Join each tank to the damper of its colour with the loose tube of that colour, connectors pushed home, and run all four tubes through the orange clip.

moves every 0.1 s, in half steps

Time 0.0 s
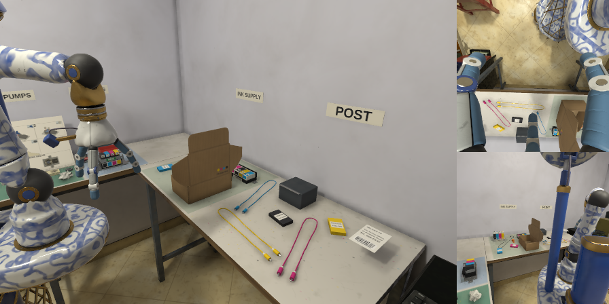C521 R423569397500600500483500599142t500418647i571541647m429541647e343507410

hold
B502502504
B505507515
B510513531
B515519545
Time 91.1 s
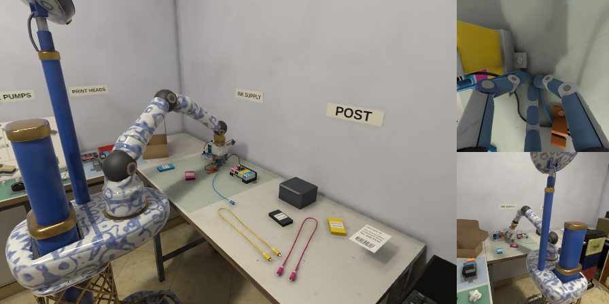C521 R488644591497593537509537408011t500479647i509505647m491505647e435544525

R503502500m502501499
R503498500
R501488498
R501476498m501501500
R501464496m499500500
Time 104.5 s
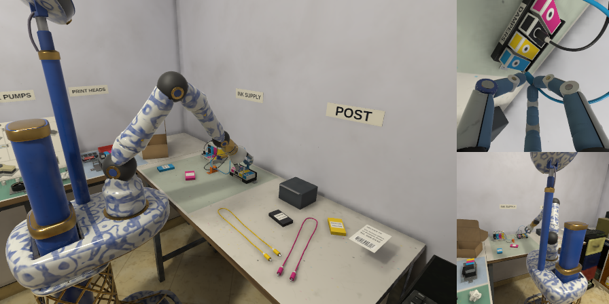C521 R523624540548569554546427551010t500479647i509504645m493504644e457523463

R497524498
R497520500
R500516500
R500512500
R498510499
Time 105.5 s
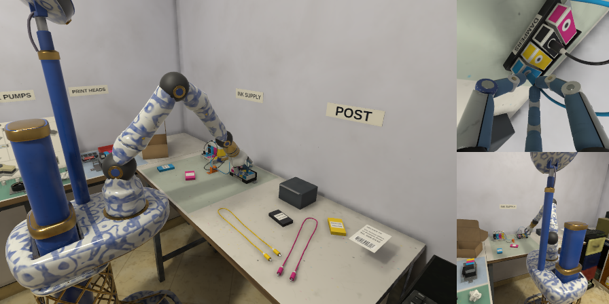C521 R522630540540580545553439559013t500479647i510507645m493507645e455523472

R500502503469500527500
R500502503469500527500
R500502503470502525500i487497494
R500504503472502523500
R499506502480500515500
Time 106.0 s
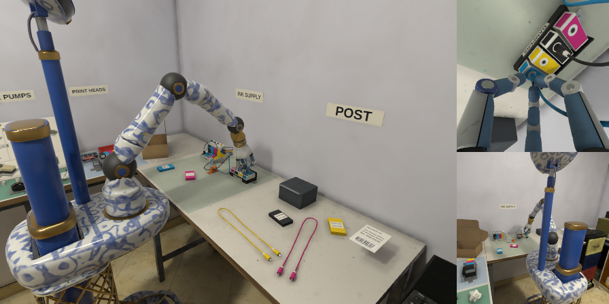C521 R522630540520595523564469571012t500479647i511506645m493506645e453525488

R498506499
hold
hold
R500510500
R502512501
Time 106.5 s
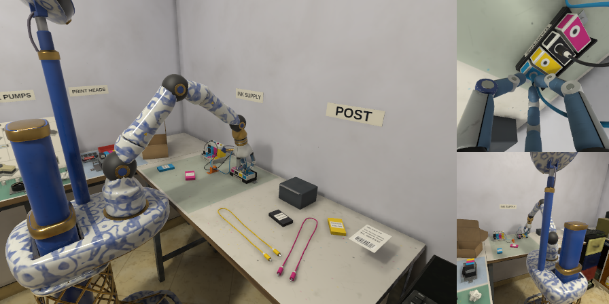C521 R522629540518596520564473572012t500479647i511505645m493506645e453526489

R502518501
R502522501
R500522500
R500522500
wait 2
R500522500
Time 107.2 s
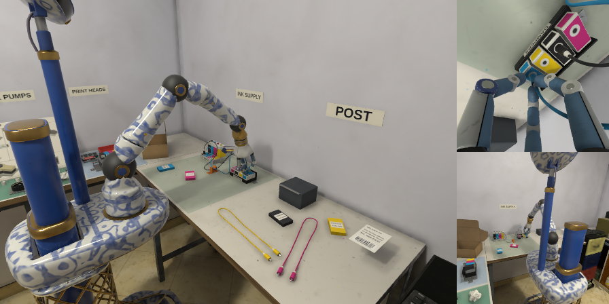C521 R523630540519596521564472572012t500479647i511505644m493505644e453527489

R501526498
R501530498
R500532500
R500530500
hold
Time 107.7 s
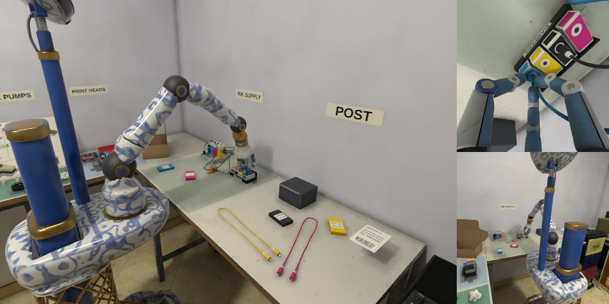C521 R523631540519596521564472572012t500479647i511505644m492506644e454527490

hold
R498516499
R498508499
R498500499
R498492499
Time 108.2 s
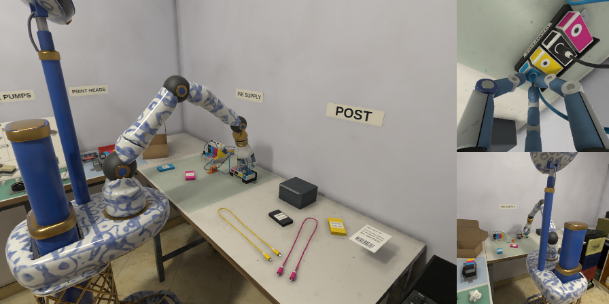C521 R523631540518596520564473572012t500479647i510506645m492506645e454527489

hold
R498494499
hold
hold
Ri508505500m490506500
Ri510506499m490506499
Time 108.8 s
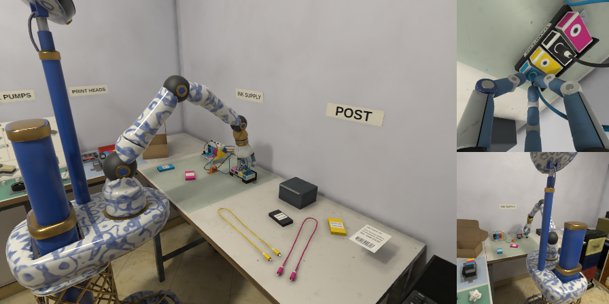C521 R523630540517596520564474572013t500479647i511506645m491506645e454527490

Ri510506499m490506499
Ri505503501m494503501
Ri499499502m500499502
Ri496498502m502498502
hold
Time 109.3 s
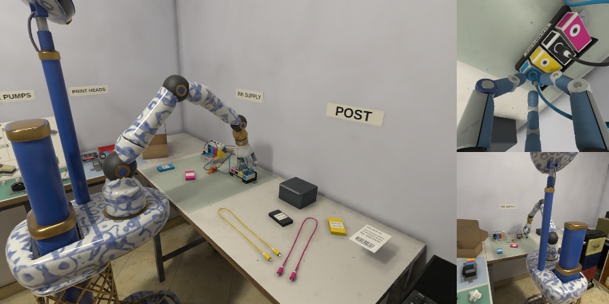C521 R523630540518596520564474572025t500479647i518510646m483510646e454527489

hold
hold
hold
R486486482
R473468463497500500500
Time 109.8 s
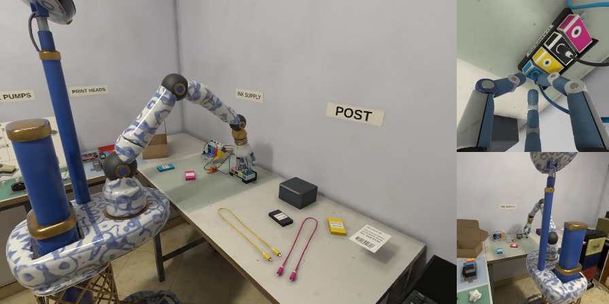C521 R521628538518596520564474572022t500479647i515509646m484509646e452526488

R473448446491496498500
R482444435484490495500
R492468415475484493500
R502494397466482491500
R507510391459478491500
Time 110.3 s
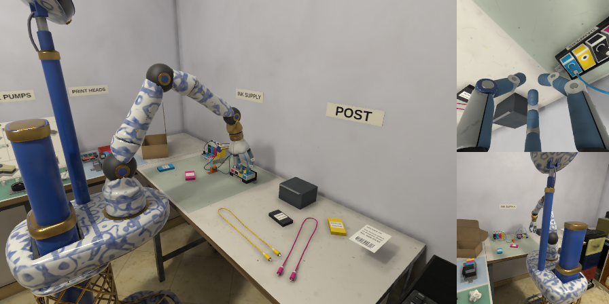C521 R518620515522597502554486583022t500479647i515509646m484509646e443517482

R506516388455474493500
R506518388452472496500
R508516389453470499500
R508516389453466501500e500504513
R506518388453466501500
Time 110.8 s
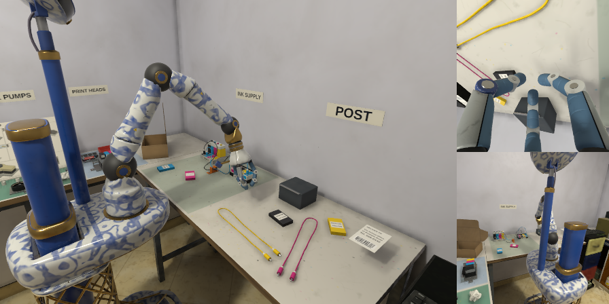C521 R519624485528591470527522594022t500479647i515509646m484509646e441516482

R507518391454464504500
R507518391455464508500
R507518387459462511500
R507516387460462512500
R506516385463462514500
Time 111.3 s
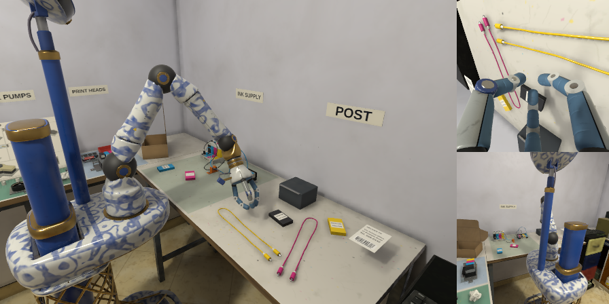C521 R520628454534579449493556582022t500479647i515509646m484509646e444518483

R506518385466464514500
R507518387472466513500
R508518392475468513500
R508520399477474513500
R507526417484478510500
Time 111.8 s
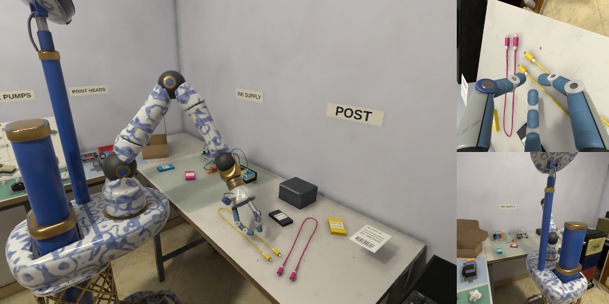C521 R522633426540571442464570562022t500479647i515509646m484509646e451523483

R509532443491486505500
R509536469
R507524488499500502500
hold
R498500499
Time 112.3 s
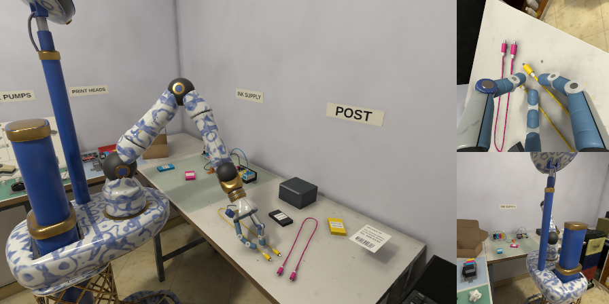C521 R523639419540571442460570559022t500479647i515509646m484509646e459529484

hold
hold
R513504487500504500500
R523510474498508499500
R523516474498506499500
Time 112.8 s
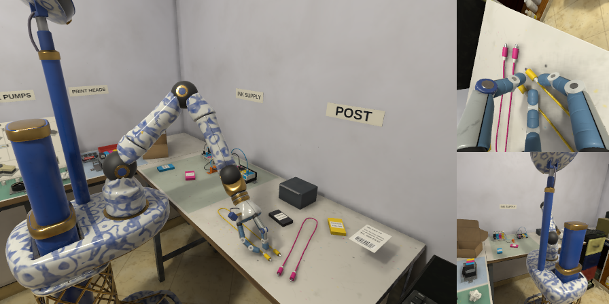C521 R526641416538571440462571560022t500479647i515509646m484509646e462532484

R516520480500504500500
R509520489
R504520498
Rm500500501
Ri500506502m500504503
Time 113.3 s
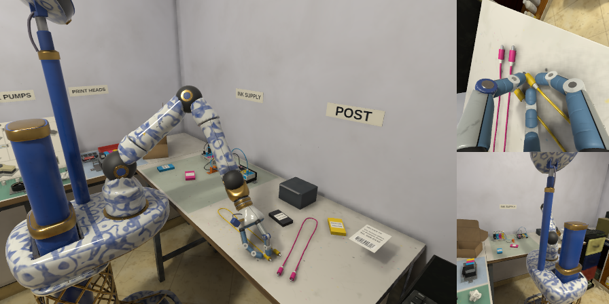C521 R527644414538571440463571560018t500479647i515504645m485505645e466536484

Ri500511504m500508505
Ri500515505m500512505
R503508500i489505501m511503501
Ri477495487m523494487
hold
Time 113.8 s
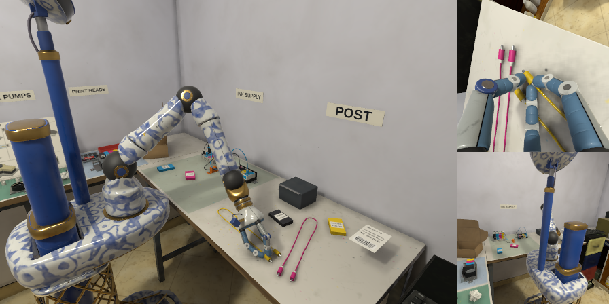C521 R527645414537571440463571560009t500479647i509502645m492502645e466536484

Ri485500491m515499490
R501502498i486503494m514501493
hold
Ri487503495
hold
hold
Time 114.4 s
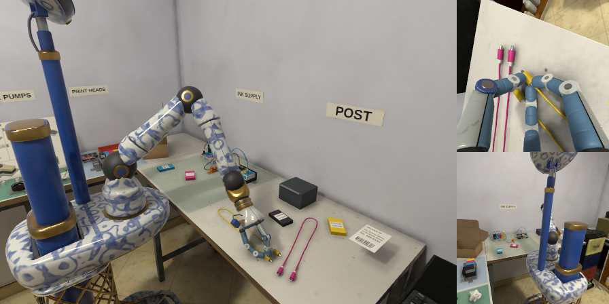C521 R528645414537571440463571560009t500479647i509502644m492501644e466536484

hold
R500472503497500498500
R501446506492504497500e469470504
R498444519491520495500e473466486
R497458530492538497500e486478479
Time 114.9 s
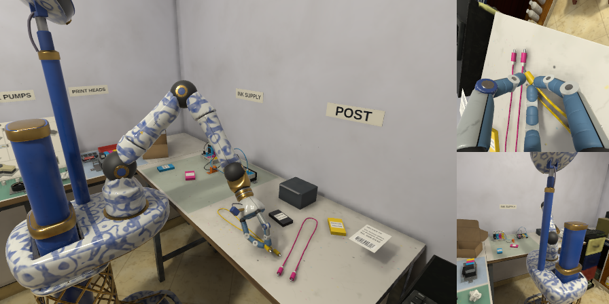C521 R527635416533566433471575560010t500479647i509505645m492503645e461531483

R494470533502548501500
R493476535515546504500
R494480531529540508500
R495482526542536508500
R495482526545536504500
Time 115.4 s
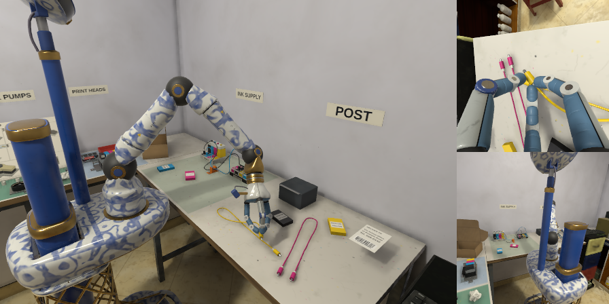C521 R525630425505582443495557582010t500479647i509505645m492503645e460527472

R494480531540542501500
R492480537534546499500
R489480540531550496500
R488482544524554496500
R489482547516558495500
